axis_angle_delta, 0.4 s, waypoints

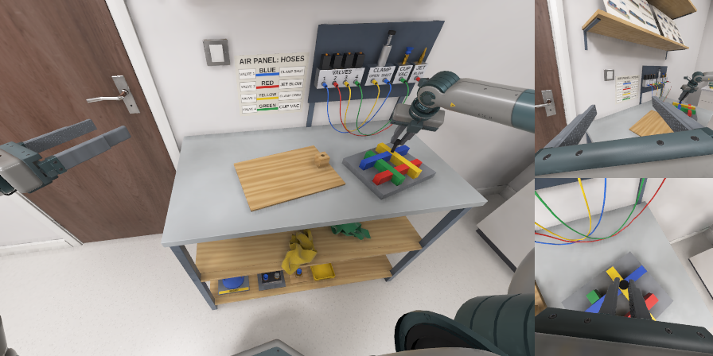R 622 -675 115, 35 -27 -90, -62 -78 0, 20. L 601 188 334, 68 -73 -7, -71 -68 18, 128. Base. Camera 132 -25 584, 67 -20 -71, -29 -96 0

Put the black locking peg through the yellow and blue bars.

right position: 0.0 0.0 -1.3; rotation: 0.11 -0.90 0.42 0.1; gripper: 0.0
left position: 0.0 0.0 0.0; rotation: -0.70 -0.71 0.02 0.1
base: 0.0 0.0 0.0
